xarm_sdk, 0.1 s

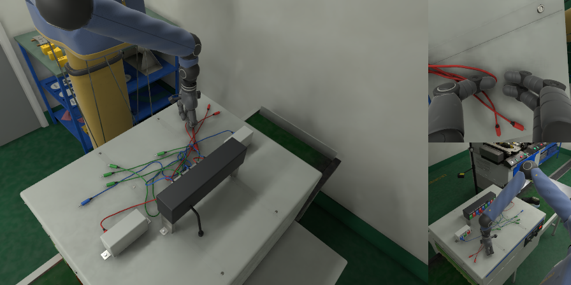R 654 -14 2, 1 0 -100, -91 41 -1, 12, tips 0 -19 159, 15 17 160, -15 16 160. Base. Camera 1302 -660 887, -41 54 -74, 73 68 9
arm.set_servo_cartesian([654.2, -14.5, 2.2, -179.7, 0.1, -114.0])
arm.set_gripper_position(69)
arm.move_thumb(0.0, -18.5, 158.5)
arm.move_index(15.2, 16.7, 159.7)
arm.move_middle(-15.2, 16.1, 159.8)
base.move(0.0, 0.0, 0.0)

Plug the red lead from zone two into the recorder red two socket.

arm.set_servo_cartesian([648.5, -12.6, 2.0, -179.7, 0.1, -114.0])
arm.set_gripper_position(64)
arm.move_thumb(0.0, -17.0, 158.6)
arm.move_index(15.2, 16.9, 159.9)
arm.move_middle(-15.2, 16.1, 159.9)
